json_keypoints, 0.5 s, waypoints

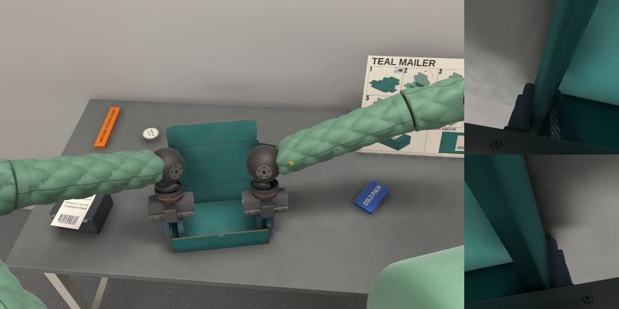R 615 2 20, -31 3 -95, -10 -100 1, 15. L 636 238 37, -36 4 -93, -10 -99 -1, 20. Base. Camera 69 196 933, 67 -13 -73, -21 -98 -1
{"right": {"points": [652.6, -1.3, 133.4, 616.6, 19.0, 19.5, 613.2, -15.5, 19.7]}, "left": {"points": [678.9, 232.6, 149.2, 634.2, 217.7, 37.1, 638.2, 257.6, 37.3]}, "base": [0.0, 0.0, 0.000]}

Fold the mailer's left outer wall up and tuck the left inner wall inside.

{"right": {"points": [653.5, -0.1, 128.1, 614.7, 19.8, 15.1, 611.5, -13.4, 15.2]}, "left": {"points": [679.3, 242.1, 145.4, 634.9, 232.4, 33.5, 637.6, 259.0, 33.4]}}
